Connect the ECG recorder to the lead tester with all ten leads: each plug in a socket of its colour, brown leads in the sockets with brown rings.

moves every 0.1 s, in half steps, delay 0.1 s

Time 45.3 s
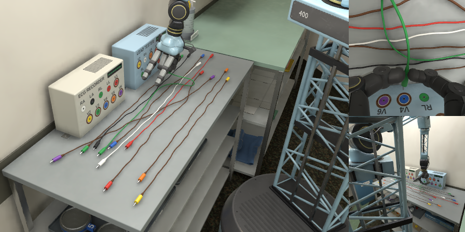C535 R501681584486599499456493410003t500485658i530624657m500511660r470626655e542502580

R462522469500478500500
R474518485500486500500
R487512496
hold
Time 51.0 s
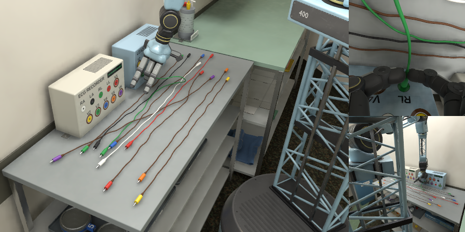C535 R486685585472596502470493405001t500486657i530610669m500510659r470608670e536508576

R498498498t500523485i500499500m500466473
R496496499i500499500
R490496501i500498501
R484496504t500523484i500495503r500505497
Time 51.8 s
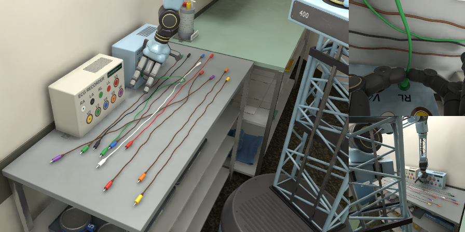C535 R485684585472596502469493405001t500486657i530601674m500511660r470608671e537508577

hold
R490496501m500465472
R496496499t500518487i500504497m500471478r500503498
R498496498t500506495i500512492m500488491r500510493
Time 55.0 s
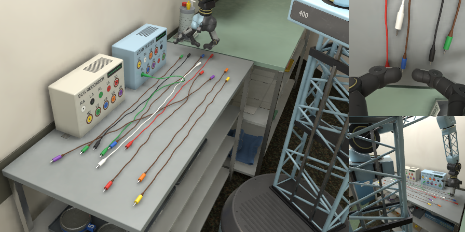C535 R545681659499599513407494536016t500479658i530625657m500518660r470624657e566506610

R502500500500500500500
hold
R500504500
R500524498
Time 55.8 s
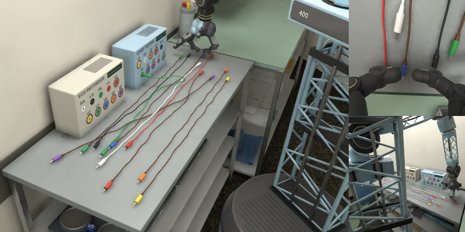C535 R545688658499599513407495536016t500479658i530625657m500518660r470624657e565513612

R502528500
R505514507
R507506511
R505504509
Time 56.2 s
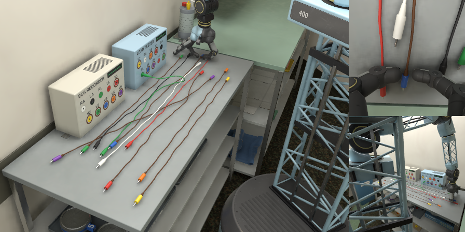C535 R545695658499599513406495535016t500479658i530625657m500518660r470624657e563519613

R502510504
hold
hold
Rt500499502
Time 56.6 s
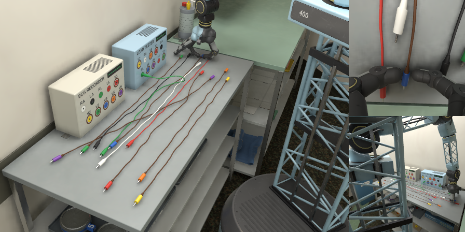C535 R546695660500599513407495535015t500480656i530625657m500518660r470624657e564519614

Rm500501501
Rm500499501
Rt500503502m500496501
R500508500m500495500
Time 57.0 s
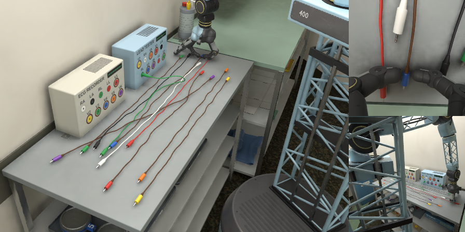C535 R546695660500599513406495535015t500480657i530625657m500518660r470624657e564519614

Rt500504501m500495500
Rt500503501m500495500
R498508498t500501500i500499501m500495498
Rt500510495i500494505m500482489r500496503
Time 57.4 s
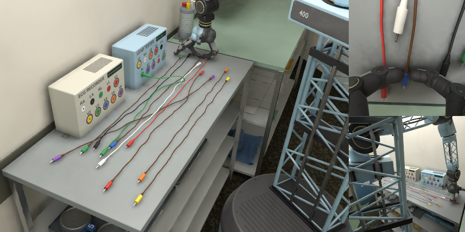C535 R546695660500599513406495535007t500483657i530625657m500513660r470624657e564519614

Rt500518489i500493506m500470478r500493506
Rt500521487i500493506m500467474r500493506
Rt500521487i500492506m500468475r500492506
Ri500492506r500492506
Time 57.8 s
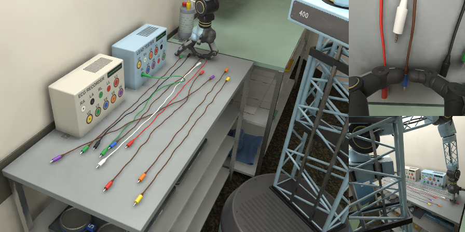C535 R546695660500599513406495535003t500484656i530619662m500511658r470619662e564520614

Rt500521487i500492506r500492506
Ri500492506m500467475r500492505
Rt500521487r500492505
hold
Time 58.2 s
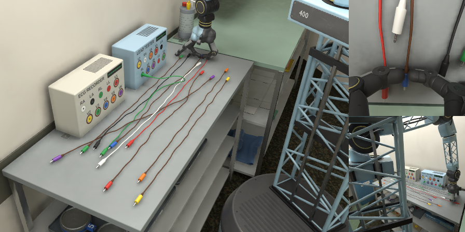C535 R545695660499599514407494535003t500485656i530616664m500511659r470608670e564519614

R502504498t500522486i500492506r500493504
R502500498
R502492498
R502484498m500466473r500494503
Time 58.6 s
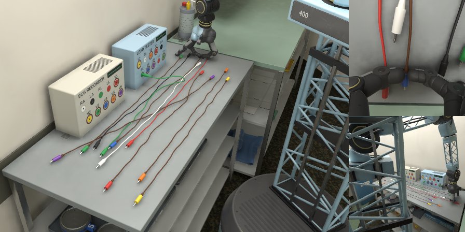C535 R545695660498599514407493535002t500485657i530614666m500511659r470604672e565518614

R502480498
R500478500r500496502
Rr500496502
R500494500
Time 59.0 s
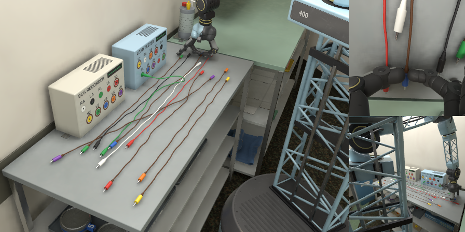C535 R545691660499599514407494535002t500485657i530609670m500511659r470598675e565515613

hold
hold
hold
hold
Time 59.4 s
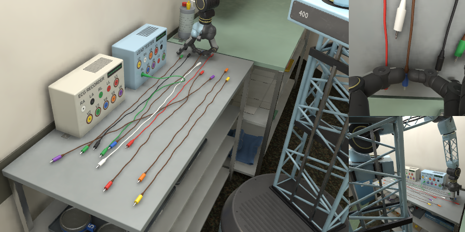C535 R545691660499599514406495535002t500485657i530608670m500511659r470596676e564515613

hold
Ri500510493r500515492
Ri500511492r500522487
Ri500511491r500521486
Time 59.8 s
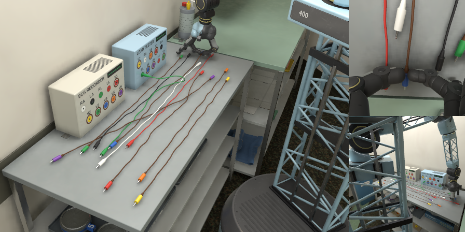C535 R546691660499599514406495535002t500485657i530615665m500511659r470609670e564515613

Ri500511491r500515488
Rr500509492
hold
Ri500505495r500508493
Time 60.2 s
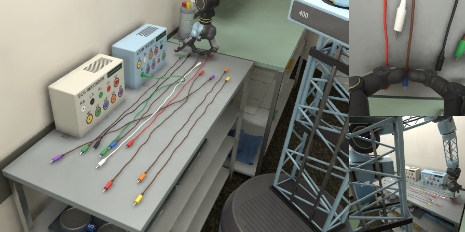C535 R546691660499599514406495535002t500485657i530623659m500511659r470620661e564515613

hold
hold
R503480492500492500500
R506462483500484500500
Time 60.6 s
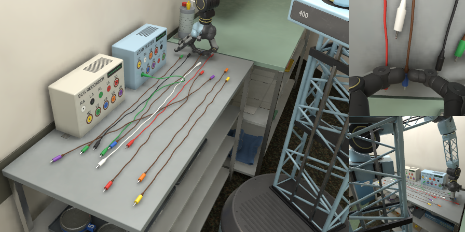C535 R546690659499599513406495533002t500485657i530622659m500511659r470626656e565514613

R506454469500472502500
R502458455500462502500
R490462439500450502500
R478464424498444500500
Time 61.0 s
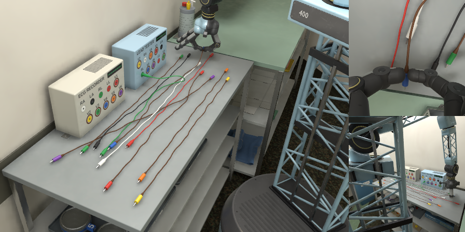C535 R546682652495599513401494513002t500485657i530622659m500511659r470626655e568506612

R460470410498440500500
R446476406498440502500
R431486400498442502500
R425490399498444502500
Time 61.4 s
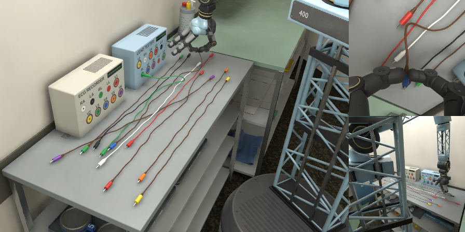C535 R535676632489599509406493466002t500485657i530622659m500511659r470626655e566497605

R416494398498444502500
R415498400498444502500
R413504402498444502500
R415512404498444502500
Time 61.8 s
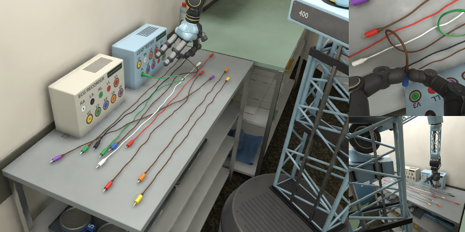C535 R518676611485599503427492432002t500485657i530622659m500511659r470626655e558497597

R422518411496446502500
R432520422496448502500
R444522441498456502500
R456526457498464502500
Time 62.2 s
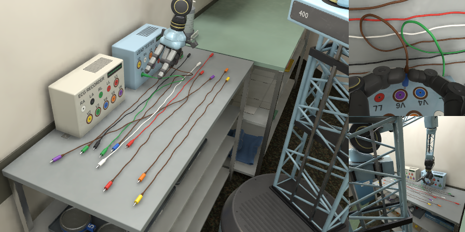C535 R505679596485599497453490412002t500485657i530622659m500511659r470626655e553501595

R469526476498478500500e486532504
R481524492498488500500e491528505
Re494514501
R498504498500498502500
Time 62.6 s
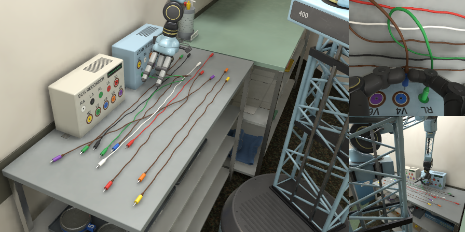C535 R499684592485599494467489406002t500485657i530622659m500511659r470626655e550508595

hold
R500500500
hold
R493500505499504496500
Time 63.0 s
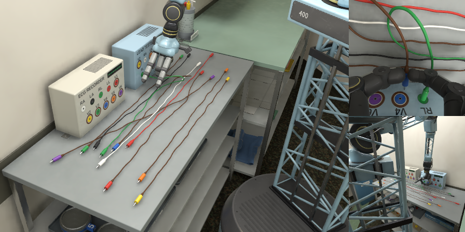C535 R498684592485599494467489406002t500485657i530622659m500511659r470626655e549509595

R479500513497510490500e506516515
R470500516497510488500
R472500518497506494500
R477500511
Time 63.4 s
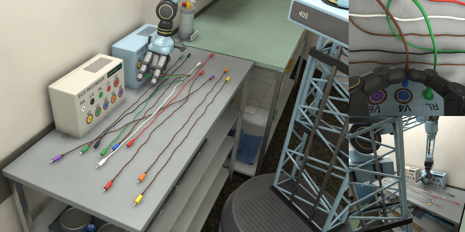C535 R494684594490599493461490408002t500485657i530622659m500511659r470626655e550512597

R483500508500502502500
R483500508503500506500
R483498508505496511500
R483496506505494511500
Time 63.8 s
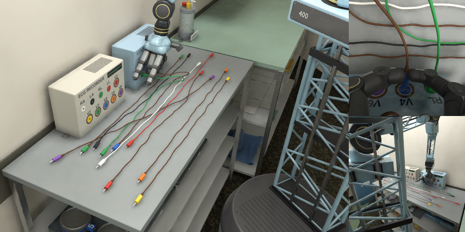C535 R491685596486599495462490408002t500485657i530622659m500511659r470626655e549512597

R487494506
R490494503500498502500
hold
hold
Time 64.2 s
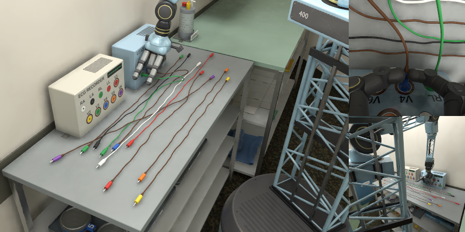C535 R490685596484599495464490407002t500485657i530622659m500511659r470626655e549512597

R486492504501498504500
R481490506503496508500
R477488509503494508500
R473488509
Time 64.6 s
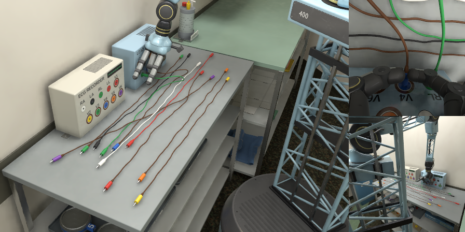C535 R489684597481598496467490406003t500485658i530622659m500510660r470626655e549512596

hold
R479490507r500503496
hold
Rr500504496
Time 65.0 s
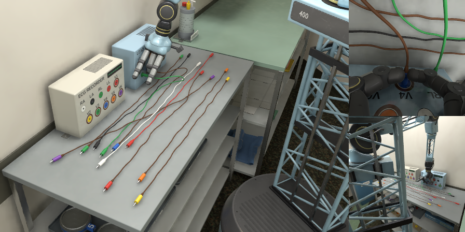C535 R489684597479598496467490406003t500485658i530622659m500510660r470627655e549512596

R481490506t500517489i500504497m500473481r500502498
R486490504t500506497i500501499m500490495r500502498
R492490501t500499500i500499500m500499500r500499501
R496492499m500501500r500501499
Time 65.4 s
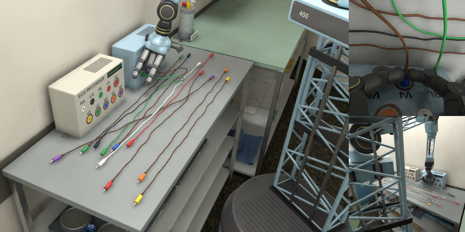C535 R488683597479598497467490406004t500483659i530623659m500510660r470628654e549511596

R500494498500498498500t500500499i500500501
Rt500500499i500501500m500501499r500500499
R502492500t500498499i500501499m500503500r500499501
R506486497t500494499i500499501m500507500r500498502
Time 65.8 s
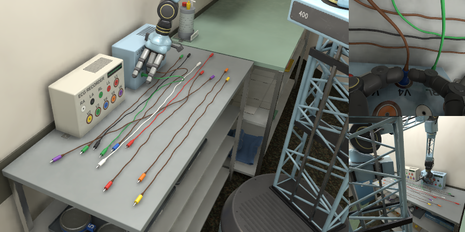C535 R488683597479598497468490406006t500482658i530623658m500512660r470628654e549510596

R511478495500502498500t500495499i500501499r500498502
R526476495500510498500t500498500r500497503
R538476497500518498500t500501500i500502498
R555484501500532498500
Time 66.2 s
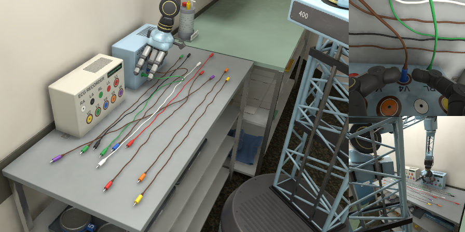C535 R492679596479598497464490407017t500478658i530623658m500518660r470626656e550506594

R565492506500542498500
R578500508500552498500
R584504512499560496500
R588508513501564496500
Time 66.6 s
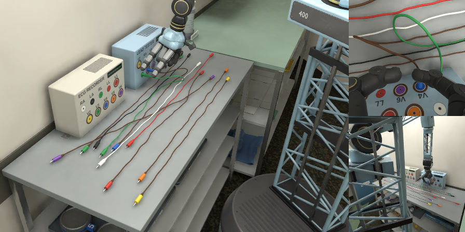C535 R506677597480598503437489423016t500479658i530624657m500518660r470625657e549499587

R586508513501564494500
R584508513499562494500
R583506516499564496500
R582506514499564496500
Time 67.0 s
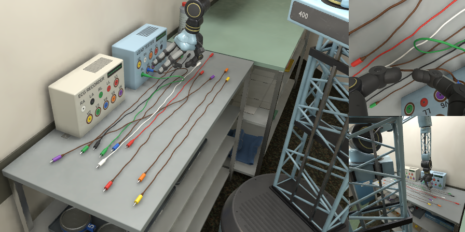C535 R523679601486598510409491459016t500479658i530624657m500518660r470625657e546497581

R578504510499564494500
R574500511498562496500
R570500513498562496500
R564498512498560496500
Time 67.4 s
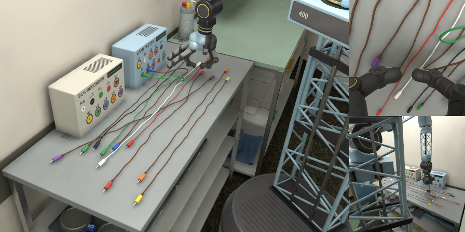C535 R539679603493599514400492504016t500479658i530624657m500518660r470625657e546497582

R554500509498556496500
R541500507498546498500
R533502506498538498500
R523504503500528498500
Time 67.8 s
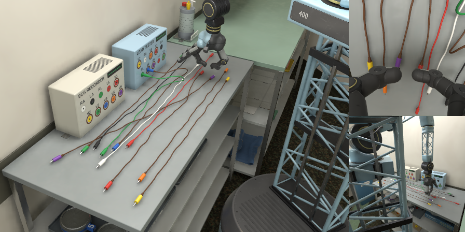C535 R551680605500599513410494543016t500479658i530624657m500518660r470625657e549497586

R514506500500518498500
R506504499500508500500
hold
hold
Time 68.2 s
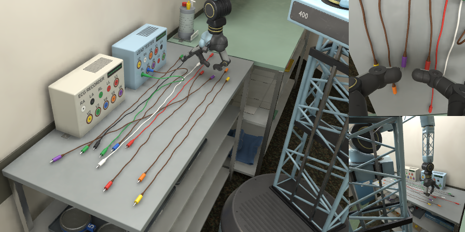C535 R552680605501599513414495551016t500479658i530624657m500518660r470625657e549497587

hold
R502520500
R502538502500498500500
R502554500500496500500
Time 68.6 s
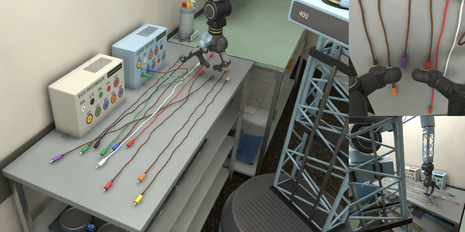C535 R553684605502599513414495550016t500479658i530624657m500518660r470625657e548501588

R500554500500496500500
R500548500
R500538500500498500500
R500526500
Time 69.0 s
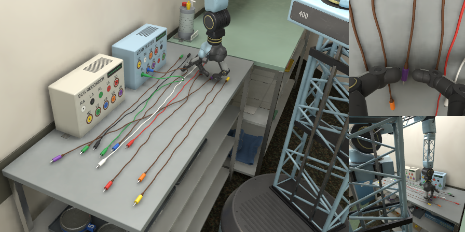C535 R553694606502599513413495548016t500479658i530624657m500518660r470625657e546511591

R502516500
R500508500
hold
R500506500t500499502
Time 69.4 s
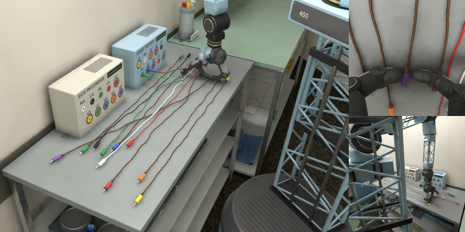C535 R553695606502599513412495548015t500480656i530624657m500518659r470625657e545512592

hold
Rt500500502m500499501
Rt500503502m500496501
R500508500
Rt500503502m500496501
Rt500503502m500496501
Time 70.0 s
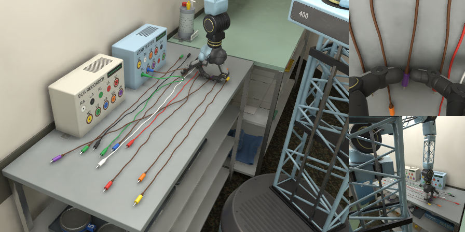C535 R553695605502599513412495548009t500483656i530624657m500515659r470625657e545512592

Rt500498501m500500501
Rt500501500i500498502m500495498r500498502
Ri500496504r500497503
Ri500495504
